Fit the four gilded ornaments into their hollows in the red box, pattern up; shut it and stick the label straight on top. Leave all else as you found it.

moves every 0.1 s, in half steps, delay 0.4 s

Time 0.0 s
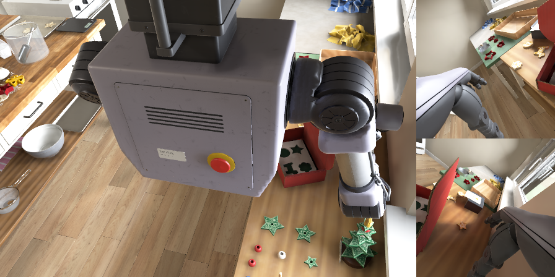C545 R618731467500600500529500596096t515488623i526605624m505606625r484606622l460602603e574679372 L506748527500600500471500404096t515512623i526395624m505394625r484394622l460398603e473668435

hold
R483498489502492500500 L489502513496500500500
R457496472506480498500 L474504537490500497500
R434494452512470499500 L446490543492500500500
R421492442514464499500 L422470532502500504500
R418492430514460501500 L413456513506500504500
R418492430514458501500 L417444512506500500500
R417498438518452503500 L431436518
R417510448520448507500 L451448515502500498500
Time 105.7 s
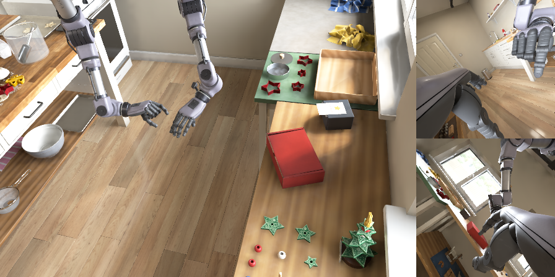C545 R426754542568569474573433513041t515508624i524585625m505544574r489540566l473538560e363660570 L452752522470593480564535569096t515512623i526395625m505394626r484394622l460398603e471656599

hold
R500506500e500506500 L500506500e500506500
R500518500e500518500 L500518500e500518500
R500532500e500532500 L500532500e500532500
R500544500e500542494 L500544500e500542498
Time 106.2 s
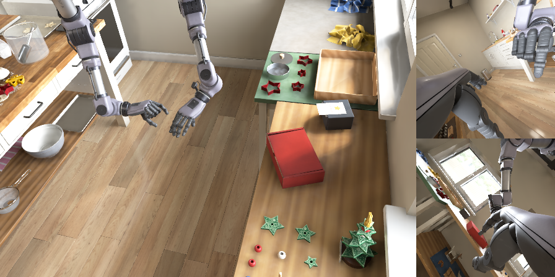C545 R426754542568569474573433513041t515508624i524585625m505544574r489540566l473538560e364660570 L452752522470593480564535568096t515512623i526395625m505394626r484394622l460398603e471656599

R500554500e501550484 L500554500e502546492
R500554500e501550484 L500554500e502548494
R500546500e500546496 L500546498e500546498
R500542502e500544504 L500542500e500544502
R500542502e500542504 L500542502e500542502
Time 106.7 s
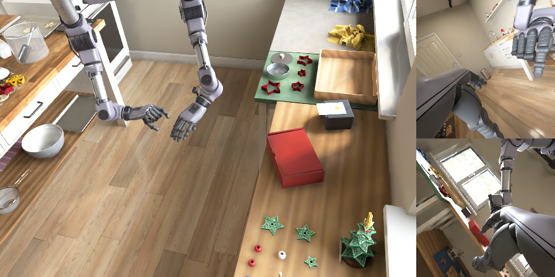C545 R426762542568569474573433513041t515508624i524585625m505544574r489540566l473538560e364666569 L452759522470593480564536568096t515512623i526395625m505394626r484394622l460398603e471662599

R500544500e500544502 L500542502e500544502
R500544498e500544500 L500544500e500544500
R500542500e500542502 L500542500e500542500
R500542500e500542502 L500542498e500542500
R500544500e500544500 L500544500e500544500
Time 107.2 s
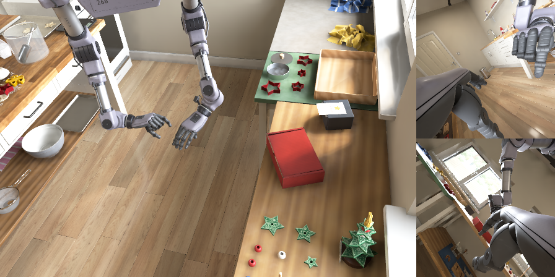C545 R426774542568569474573433513041t515508624i524585625m505544574r489540566l473538560e364678567 L452771522470593480564536568096t515512623i526395625m505394626r484394622l460398603e471674598

R500542500e500542502 L500542500e500542502
R500536500e499540514 L500536500e498540506
R500522500e497528522 L500522500e497530510
hold
hold
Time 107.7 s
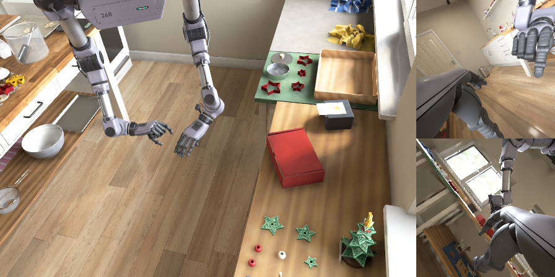C545 R426785542568569474573433513041t515508624i524585625m505544574r489540566l473538560e364689567 L452783522470593480564535568096t515512623i526395625m505394626r484394622l460398603e471685598

hold
hold
hold
L516494503510488495500t500498501i500502501m500502500r500503500l500502501
L534488506523474489500t500494502i499506501m500506500r501506500l501504502
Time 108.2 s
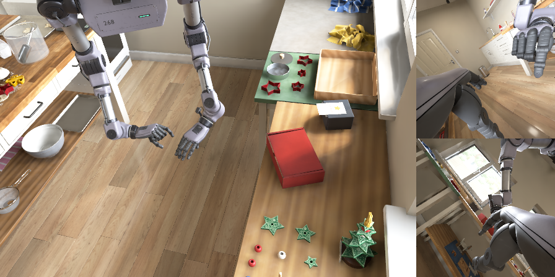C545 R426789542568569474573433513041t515508624i524585625m505544574r489540566l473538560e364695570 L452786522470593480564535568096t515512623i526395625m505394626r484394622l460398603e471691599

L548484511533462484500t500491502i499509501m500509500r501509500l501506503
L554482511535456482500t500490501i499510500m500510500r501510500l501507503
L558478509537452480500t500489500i499510500m500510500r501510500
L560478509539452478500t500491500i499510500m500511500r501510500l501506502
L560480507539454478500t500491500i499510500m500511500r501511500l501507502
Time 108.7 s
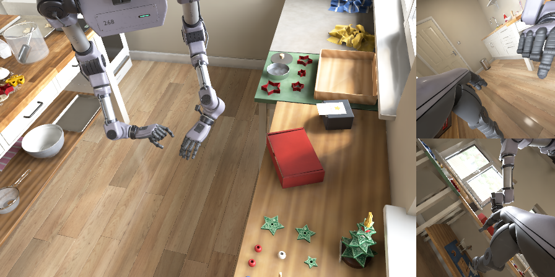C545 R426789542568569474573433513041t515508624i524585625m505544574r489540566l473538560e364695570 L458785523478597489554521581091t515507625i525402626m505400626r484400622l461402605e467689604

L560480507539454478500t500491500i499510500m500511500r501511500l502509502
R500500500 L562480507539452478500t500491500i499510500m500511500r501511500l502510501
L560482509539452478500t500492500i499510500m500511500r501510500l502510500
L560482509539454478500t500492500i500505500m500505500r500505500l502510500
L562484509539454478500t500501499i500502499r500504500l501505500
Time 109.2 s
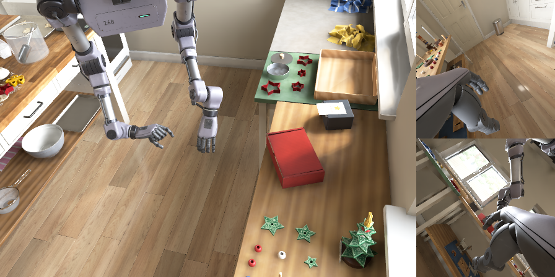C545 R426789542568569474573433513041t515508624i524585625m505544574r489540566l473538560e364695570 L472780526493599514521488597062t515493625i524417626m505415626r486415622l463411609e459686606

L562484507539454478500t500496499i500504499m500503499l501504500
L562484507541454478500t500499500i500501500m500502500r500501500
L560484507541454478500t500495500
L562484509537454478500t500497500i500501500m500501500
L569482514525458473500t500493499i500504499m500502499
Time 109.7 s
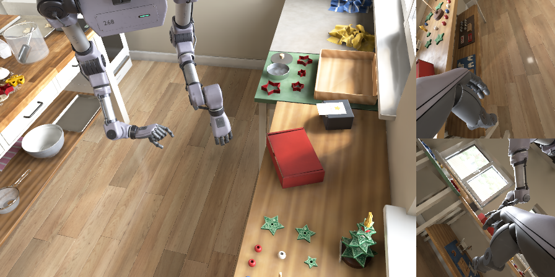C545 R426789542568569474573433513041t515508624i524585625m505544574r489540566l473538560e364695570 L488775530497589545476456586043t515484625i523427625m505426626r487426622l466425609e456689599

L579476518512464469500t500499500i500499500m500500499
L589472525498470462500i500498500m500499500
L593470525488476457500
L597470527484478453500
L597470527483476451500
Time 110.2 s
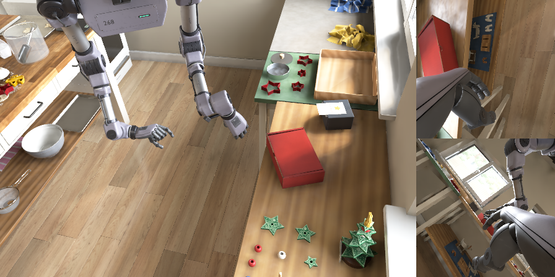C545 R426789541568569474573433513041t515508624i524585625m505544574r489540566l473538560e364695570 L505770534491574566437444554032t515477624i523430625m505429625r487427622l466427609e466696588

L597472525483476449500
L595472525481476449500
L593472523477478451500
L593472525472482452500
L597472527466490456500
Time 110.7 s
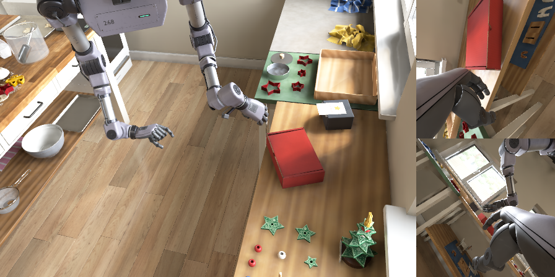C545 R426789542568569474573433513041t515508624i524585625m505544574r489540566l473538560e364695570 L530763540507582556411480540036t515479624i523428625m505428625r487427622l466427609e478693596

L595472525460498460500
L595472527456504462500
L595472525454504460500
L595476525454504460500
L591478521454504462500
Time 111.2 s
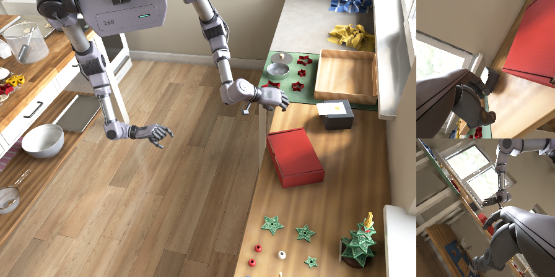C545 R426789542568569474573433513041t515508624i524585625m505544574r489540566l473538560e364695570 L555755546535585539407527524036t515479624i523428625m505428625r487427622l466427609e492687603

L575480518462504468500
L555486513471502476500
L530492508485500487500
L510498503494500496500
hold
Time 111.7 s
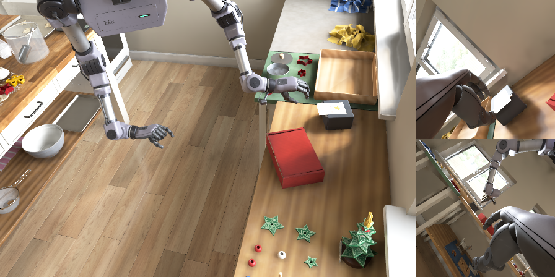C545 R426789542568569474573433513041t515508624i524585625m505544574r489540566l473538560e364695570 L580749551564576504424564510036t515479624i523428625m505428625r487427622l466427609e507677610

hold
L513498487500500508500
L527498475501500516500
L534498472501500516500
L527498479501500514500
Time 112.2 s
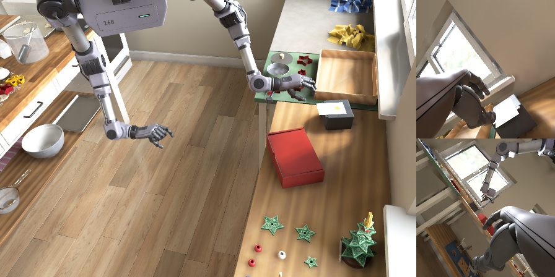C545 R426789542568569474573433513041t515508624i524585625m505544574r489540566l473538560e364695570 L586747552570571496429571504036t515479624i523428625m505428625r487427622l466427609e511676608

L513500489
hold
hold
hold
L498524508
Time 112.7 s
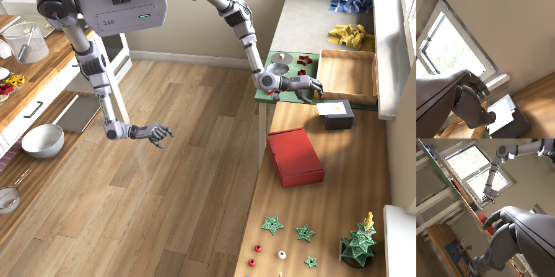C545 R426789542568569474573433513041t515508624i524585625m505544574r489540566l473538560e364695570 L592747547562578497422562504036t515479624i523428625m505428625r487427622l466427609e516674607

L493552514
L487576519
L489578521
L503564518
L519542511500498502500
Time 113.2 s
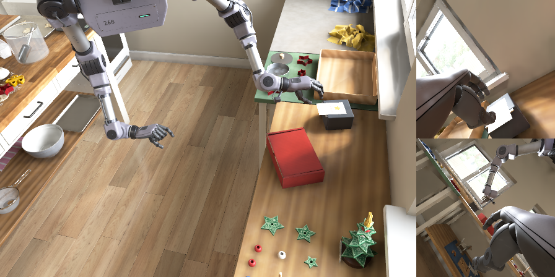C545 R426789542568569474573433513041t515508624i524585625m505544574r489540566l473538560e364695570 L592750548562578497422562504036t515479624i523428625m505428625r487427622l466427609e516674606

L536520502
L542506498
L544498498
L538498500
L522500499
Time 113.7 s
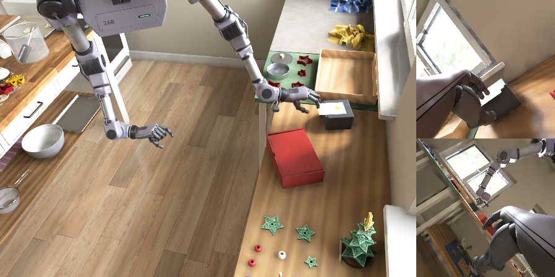C545 R426789542567569474573433513041t515508624i524585625m505544574r489540566l473538560e364695570 L593766552562579497421562503036t515479624i523428625m505428625r487427622l466427609e510684597

L508500498
hold
Lt500498500i500501500m500501500r500502500l500502500
Lt500495500i500504500m500504500r500505500l501505500
Lt500495500l501505500
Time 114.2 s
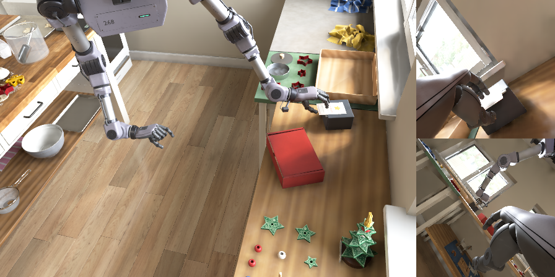C545 R426789542568569474573433513041t515508624i524585625m505544574r489540566l473538560e364695570 L601766551561579497421561503036t515479624i523428625m505428625r487427622l466427609e514684591

Lt500495500i500504500m500504500r500505500l501505500
Lt500496500i500504500m500504500r500505500l501504500
Lt500496500i500504500m500504500r500505500l501504500
Lt500496500i500504500m500504500r500505500l501504500
Lt500496500i500504500m500505500r500505500l501504500
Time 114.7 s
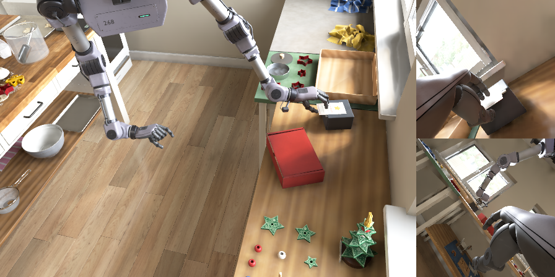C545 R426789542568569474573433513041t515508624i524585625m505544574r489540566l473538560e364695570 L601766551561579497421561503028t515474624i522431625m505431625r487432622l467432609e515684591

Lt500496500i500504500m500505500r500505500l501504500
Lt500496500i500504500m500505500r500505500l501504500
Lt500496500i500504500m500505500r500505500l501504500
Lt500495500i500504500m500499500r500505500l501504500
Lt500494499i500504500m500500499r500505500l501504500
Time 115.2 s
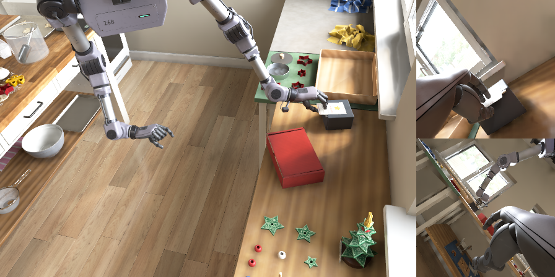C545 R426789542568569474573433513041t515508624i524585625m505544574r489540566l473538560e364695570 L601766551561579497421561503015t515468624i522437625m505438625r488439622l469438609e514684591

Lt500499499r500502500l501504500
Lt500494498i500502499m500503500r500502499l500502500
Lt501491497i500503498r500502499
Lm500503500
hold
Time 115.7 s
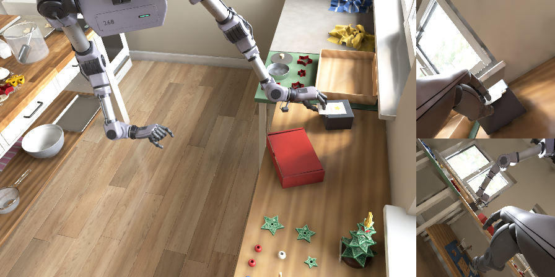C545 R426789542568569474573433513041t515508624i524585625m505544574r489540566l473538560e364695570 L601766551562579498421562503010t515466625i521442626m505440625r489445622l470445609e514684591

hold
L502494500i500502500m500502499
L504484500
L506472500
L510464499
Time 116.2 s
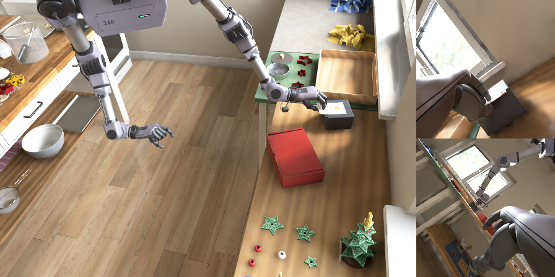C545 R426789542568569474573433513041t515508624i524585625m505544574r489540566l473538560e364695570 L601765551562579498421562503006t515463624i521443624m505441626r489445622l470446609e514684592

L510460499
L514458499
L514456499
L514456501
L510452501
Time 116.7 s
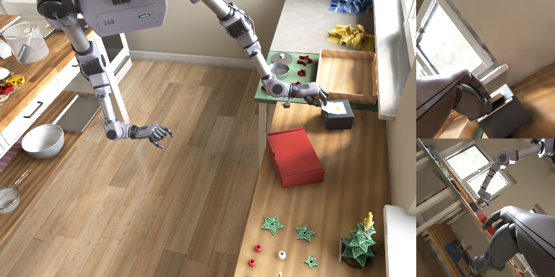C545 R426789542568569474573433513041t515508624i524585625m505544574r489540566l473538560e364695570 L603759551561579498421561503000t516458622i521444625m505443625r489447621l470446609e516681596

L506450500
L492444498
L478444491
L457454472500494500500
L441470449498488500500
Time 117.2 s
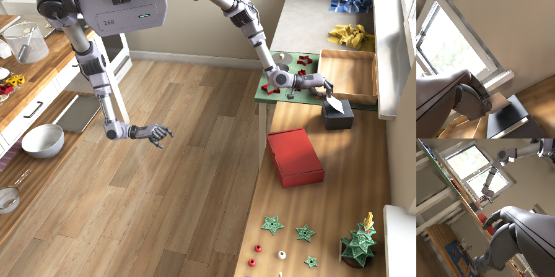C545 R426789542568569474573433513041t515508624i524585625m505544574r489540566l473538560e364695570 L606748551561579497421561503000t516458622i521445625m505443625r489447621l470446609e522672602

L428482430498486500500
L426488424498488498500
L426494422
L426498420498496500500
L426502420
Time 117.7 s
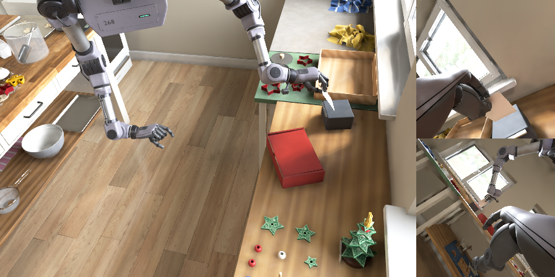C545 R426789542568569474573433513041t515508624i524585625m505544574r489540566l473538560e364695570 L596736544561579500421561498000t516458622i521445625m505443625r489447621l470446609e525666607

L428504420500498500500
L426506420500498500500
L426510422498496500500
L426514424498494500500
L426516426500492500500
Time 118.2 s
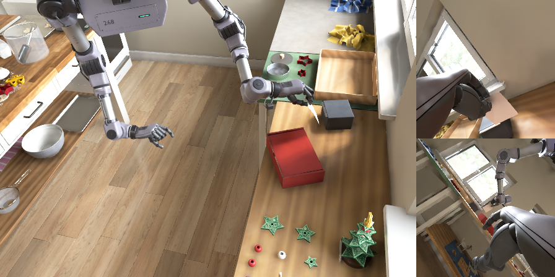C545 R426789542568569474573433513041t515508624i524585625m505544574r489540566l473538560e364695570 L575735522562579503421562494000t516458622i521445625m505443625r489447621l470446609e505688593

L424520424498492500500
L428522428498492500500
L439520441498494502500
L454514456498496502500
L477508479500498500500
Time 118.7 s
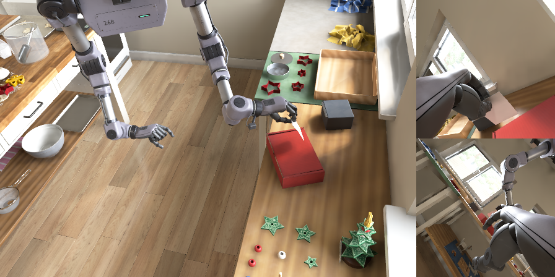C545 R426789542567569474573433513041t515508624i524585625m505544574r489540566l473538560e364695570 L558738504562579506422562489000t516458622i521445625m505443625r489447621l470446609e489698577

L492504494
hold
hold
L526504503498498500500
L552506507
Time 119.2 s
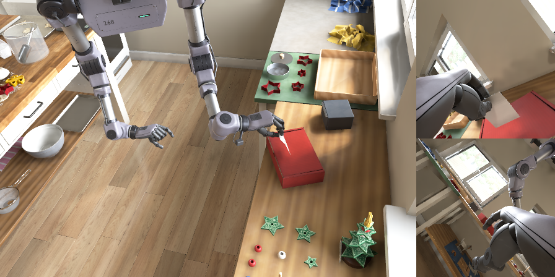C545 R426789542567569474573433513041t515508624i524585625m505544574r489540566l473538560e364695570 L546742492561579508423562485000t516458622i521445625m505443625r489447621l470446609e477701562

L572506510496496500500
L572506510
L562508507498498500500
L544508504498498500500
L526516503
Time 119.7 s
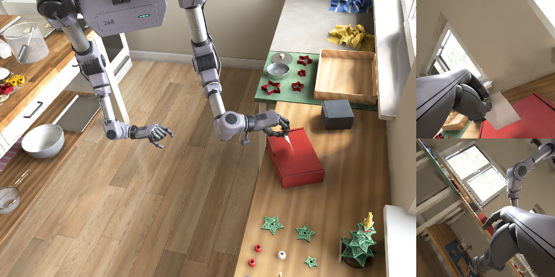C545 R426789542568569474573433513041t515508624i524585625m505544574r489540566l473538560e364695570 L553743493561579508423562484000t516458622i521445625m505443625r489447621l470446609e481700561

L512522503
L494524500
L480526497500502500500
L470530496500504500500
L466532496500504500500
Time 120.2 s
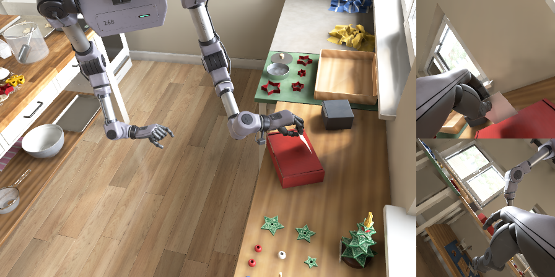C545 R426789542568569474573433513041t515508624i524585625m505544574r489540566l473538560e364695570 L565746495561579507423561481000t516458622i521445625m505443625r489447621l470446609e490699560

L466534496500504502500
L470536496498504502500
L478532497498504506500
L482530499499502510500
L492516500
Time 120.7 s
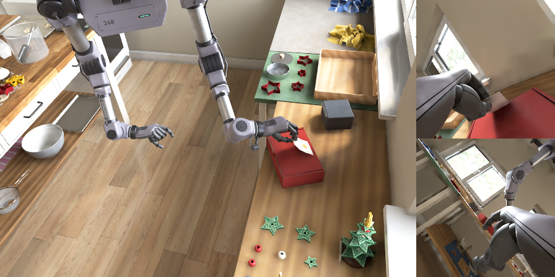C545 R426789542568569474573433513041t515508624i524585625m505544574r489540566l473538560e364695570 L559753494561579506423561483000t516458622i521445625m505443625r489447621l470446609e487700558

hold
L500500500
hold
L500500500500500502500t500499500
L500500500500496506500t500502501i500499500m500499500r500498500l500498500
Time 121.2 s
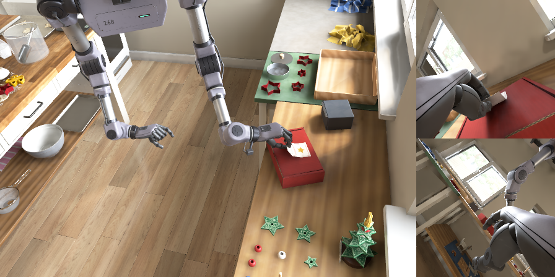C545 R426789542568569474573433513041t515508624i524585625m505544574r489540566l473538560e364695570 L554760493558582504420557484000t516458622i521445625m505443625r489447621l470446609e484700557

L502502500499494514500t499506501i500496500m500497500r499494500l499494500
L504506500497494524500t499509502i501494501m500496501r499492500l498492500
L506508500496498532500t499509502
L506508502496500536500t500507501
L506508500496500538500
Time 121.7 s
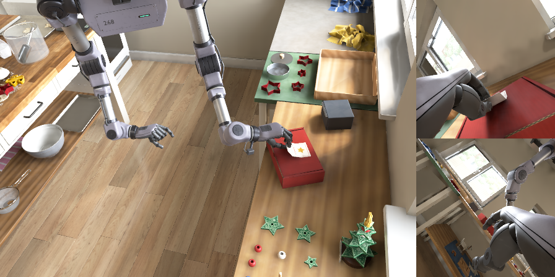C545 R426789542568569474573433513041t515508624i524585625m505544574r489540566l473538560e364695570 L554760493555583505418555483000t516459623i521444625m505442625r489446621l470445609e484700557

L506508500496500538500r500499500
L506508500496500536500
L506508500496500536500
L508510500496500538500
L508510500494500538500t500499500
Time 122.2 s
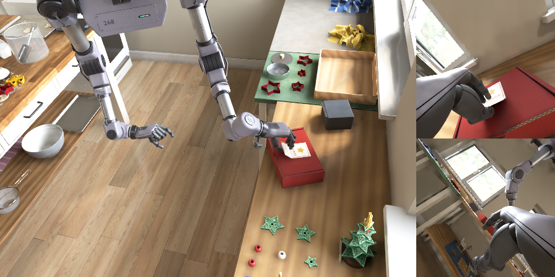C545 R426789542568569474573433513041t515508624i524585625m505544574r489540566l473538560e364695570 L555763494528596502406528480016t515470624i522439626m505439626r488439621l469437609e487700559

L508508500494500536500
L506508502497500528500t500498500
L504508500499500520500t500496500
L502512502499500512500
L498514502t501496499i500498500m500498500r500498500l500498500
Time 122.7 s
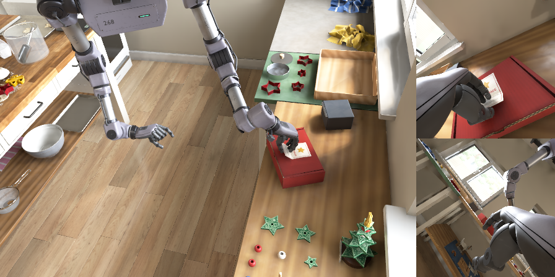C545 R426789542568569474573433513041t515508624i524585625m505544574r489540566l473538560e364695570 L555765493496600497402495479017t515471625i522439626m505439625r488438621l469437609e497698562

Lm500497501
L492512502t502493498m500497501
L490510501t502496499i500495500m500494502r500496500l499496500
L488510501t502496499i500496500r500498500l500498500
L488510501t502501499i501492500m500492501r500495500l499496500
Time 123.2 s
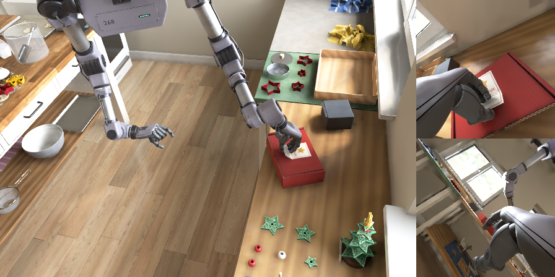C545 R426789542568569474573433513041t515508624i524585625m505544574r489540566l473538560e364695570 L556766493483599496403483480020t514473625i522438625m505438624r488437621l468436609e503696562

L486508499t502501500i500495501m500496501r500499500l500499500
L486508499t502507500i501492501m500493501r500496500l499496500
L486508499m500495501r500499500l500498500
L488506501t501513501i501489501m500491501r500495500l499495500
L488506501t500511501i501491501m500493501r500499500l500499500
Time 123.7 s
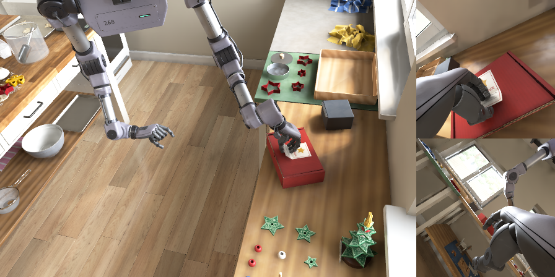C545 R426789542568569474573433513041t515508624i524585625m505544574r489540566l473538560e364695570 L555766493484599496403483480020t515468623i522434625m505432625r487432621l468432609e502696562

L490508501t499506501i501489501m500492501r500496500l499497500
L490508501i501490500m500493501l499497500
L490508501t499504500i501486500m500490501r499494500l499494500
L490508501t499506500i502484500m500488501r499493500l498493500
Li501485500m500489501
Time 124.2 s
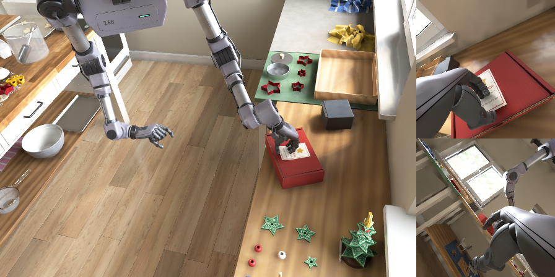C545 R426789542568569474573433513041t515508624i524585625m505544574r489540566l473538560e364695570 L553766492484599496403483480036t516479624i523428625m505426625r487429621l467428609e501696562

Li501487500m500490501
hold
Lt500501500
L500508504i501492501m500494502
L498500504i501493501m500495502
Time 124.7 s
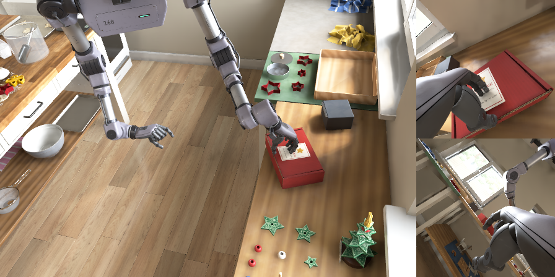C545 R426789542568569474573433513041t515508624i524585625m505544574r489540566l473538560e364695570 L551765492484599496403483480052t515486624i524418624m505418625r486420621l465420609e499697562

L492494504m500496501
L472494501i500498501m500498501
L454498496i499507500m500503500
L460508494i499509500m500506499
L480516497m500506499
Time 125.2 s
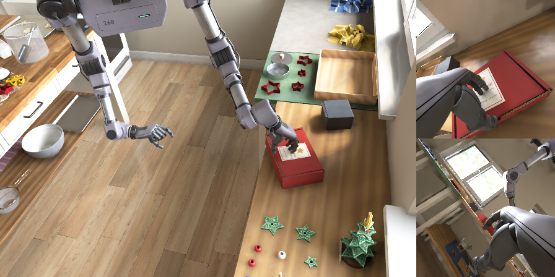C545 R426789541568569474573433513041t515508624i524585625m505544574r489540566l473538560e364695570 L550765492484599496404483480059t515487624i524411625m505414626r486420621l465420609e499697562

L496514500i500503500
L496514500i500502500
Li500501500
L494510500i500501500
L500500502
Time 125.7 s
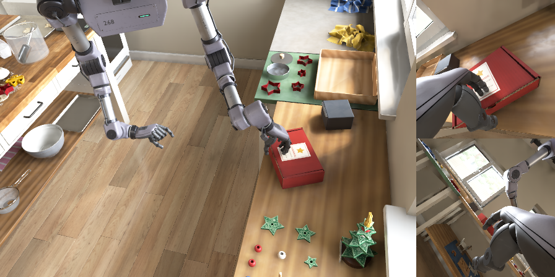C545 R426789542568569474573433513041t515508624i524585625m505544574r489540566l473538560e364695570 L544765492484599496403483480053t515487624i524419625m505419625r486420621l465420609e494698562

L508494502
L518498503
L522506501
L514512501
Li500498500
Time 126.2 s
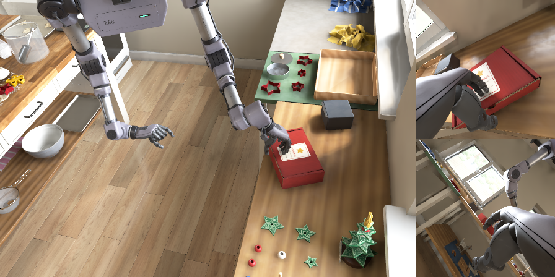C545 R426789541568569474573433513041t515508624i524585625m505544574r489540566l473538560e364695570 L544765492484599496404483480052t515487624i523420625m505420625r486420621l465420609e494698562

L498510502i500495501
L498508502m500497501
L500498502i501494501m500496501
L506490502i501492501
L530490506
L550494507i500499500m500501500
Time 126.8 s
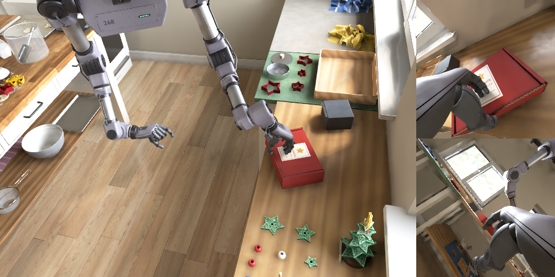C545 R426789542568569474573433513041t515508624i524585625m505544574r489540566l473538560e364695570 L547766492484599496403483480048t515487624i523424625m505422625r486420621l465420609e497698562

L542504504i500503500
L520512501
L504514502
L498514500
Li500499500
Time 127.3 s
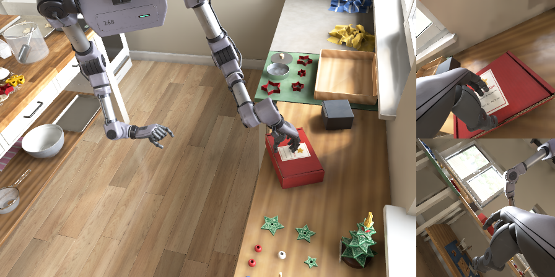C545 R426789542568569474573433513041t515508624i524585625m505544574r489540566l473538560e364695570 L555764493483598496404483480053t515487624i524418626m505419626r486420621l465420609e502696562

L494510500i500497500
L502500502m500498500
L510492503i500496500
L518498503i500496500m500498500
L518508503i500499500m500499500
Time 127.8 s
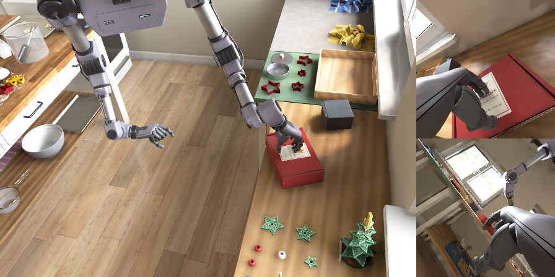C545 R426789542568569474573433513041t515508624i524585625m505544574r489540566l473538560e364695570 L556765493484599496403484480050t515487624i523422625m505421625r486420621l465420609e503696562

L512512501i500501500m500501500
L502512500
Li500496501m500499501
L498508500i501494501m500497501
L504498502i501493501m500496501
